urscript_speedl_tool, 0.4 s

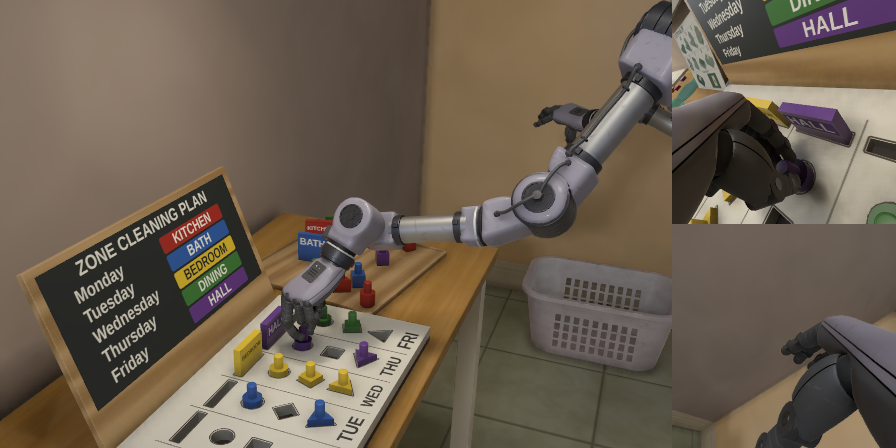R 591 534 1917, -8 73 67, -61 -57 55, 96, tips 15 -12 123, 26 105 124, 5 106 125, -16 106 122, -40 102 103. L -57 682 1155, -1 100 -3, 85 3 53, 9, tips 15 -34 124, 21 -59 125, 5 -57 125, -12 -43 56, -28 -41 51. Base. Camera 745, 0 38 92, 100 0 0

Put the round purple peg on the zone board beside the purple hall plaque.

speedl(in_tool([0.000, 0.000, 0.000, 0.00, 0.00, 0.00]), a=5) # right
rq_move(0) # right
set_thumb([0.000, 0.000, 0.000]) # right
set_index([0.000, 0.000, 0.000]) # right
set_middle([0.000, 0.000, 0.000]) # right
set_ring([0.000, 0.000, 0.000]) # right
set_little([0.000, 0.000, 0.000]) # right
speedl(in_tool([0.000, 0.001, 0.009, 0.00, 0.00, 0.00]), a=5) # left
rq_move(224) # left
set_thumb([0.000, 0.020, 0.003]) # left
set_index([0.000, -0.014, 0.003]) # left
set_middle([0.000, -0.010, 0.005]) # left
set_ring([0.000, 0.000, 0.000]) # left
set_little([0.000, 0.000, 0.000]) # left
set_base([0.000, 0.000, 0.000])
